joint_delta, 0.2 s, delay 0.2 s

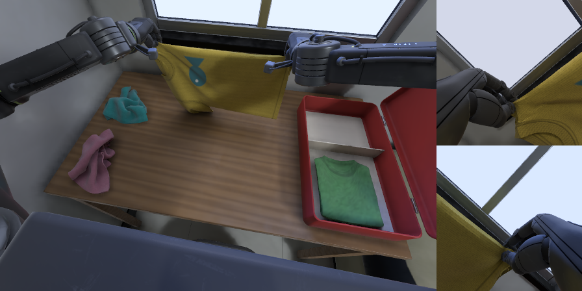R joints 107 34 -115 108 27 -63 99, 630 -93 284, 49 0 -87, 87 3 49, 0, tips 13 41 102, 18 49 106, 4 47 105, -11 41 102, -24 42 92. L joints 72 65 -71 109 29 -50 62, 629 288 286, 49 0 -87, -87 -1 -49, 0, tips 14 -46 99, 21 -50 106, 4 -46 104, -10 -42 102, -23 -44 92. Torso joints 715. Base. Head 10 58. Camera 122 13 610, 52 9 -85, 17 -98 0

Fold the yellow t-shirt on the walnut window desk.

R474522467591442456550500t505529480i499475488m501489494r500500500l500500500 L433557489588432498573501t504478484i495522490m500508496r500499500l500499500 B500500500 E499500
